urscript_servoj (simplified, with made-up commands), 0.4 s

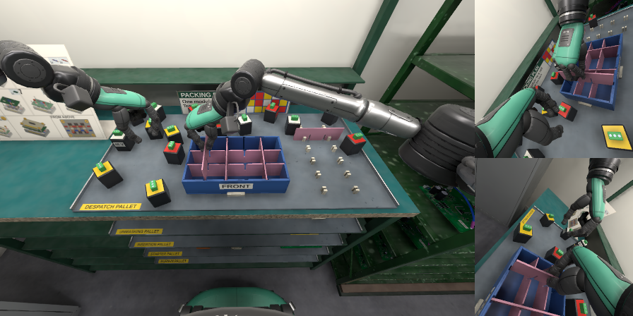R joints 83 26 -79 97 83 -58 -14, 473 82 120, 10 1 -99, 16 99 3, 0, tips 15 39 125, 24 51 126, 6 54 125, -10 42 57, -21 42 52. L joints 99 76 -89 117 92 -57 1, 473 228 161, 0 0 -100, -76 64 0, 25, tips 15 -27 124, 23 -67 125, 6 -67 125, -10 -41 66, -21 -39 59. Torso joints 270. Base. Head -1 43. Camera 125 -1 461, 66 -1 -75, -1 -100 0
right: servoj([1.4571, 0.4486, -1.3758, 1.6891, 1.4466, -1.0135, -0.2384])
right: rq_move(255)
right: set_thumb([0.015, 0.039, 0.125])
right: set_index([0.024, 0.051, 0.126])
right: set_middle([0.006, 0.054, 0.125])
right: set_ring([-0.010, 0.042, 0.057])
right: set_little([-0.021, 0.042, 0.052])
left: servoj([1.7208, 1.3292, -1.5479, 2.0406, 1.6053, -0.9892, 0.0151])
left: rq_move(189)
left: set_thumb([0.015, -0.027, 0.124])
left: set_index([0.023, -0.067, 0.125])
left: set_middle([0.006, -0.067, 0.125])
left: set_ring([-0.010, -0.041, 0.066])
left: set_little([-0.021, -0.039, 0.059])
set_torso([0.270])
set_base([0.000, 0.000, 0.0000])
set_head([-0.0127, 0.7489])

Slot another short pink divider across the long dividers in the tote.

right: servoj([1.4404, 0.4353, -1.3722, 1.6501, 1.4839, -1.0243, -0.2642])
right: set_thumb([0.017, 0.049, 0.122])
right: set_index([0.023, 0.050, 0.125])
right: set_middle([0.006, 0.051, 0.123])
left: set_index([0.024, -0.067, 0.126])
left: set_middle([0.006, -0.066, 0.126])
left: set_ring([-0.010, -0.041, 0.065])
left: set_little([-0.021, -0.038, 0.059])
set_base([0.000, 0.000, -0.0001])
